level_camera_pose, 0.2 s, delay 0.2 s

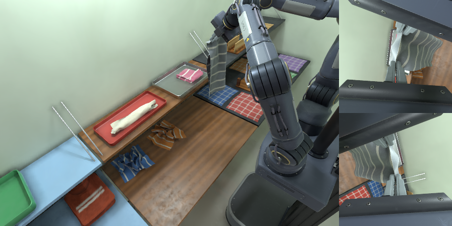R 229 368 918, -55 72 42, -39 -67 63, 4. L 166 367 860, -35 72 59, 57 67 -47, 2. Base. Camera 1013, -7 69 73, 100 10 0
R557592479445572542461433563004 L541592465465572559557567453002 B500500500

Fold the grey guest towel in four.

R557593480445573541460434564002 L542592465465573559557566452001
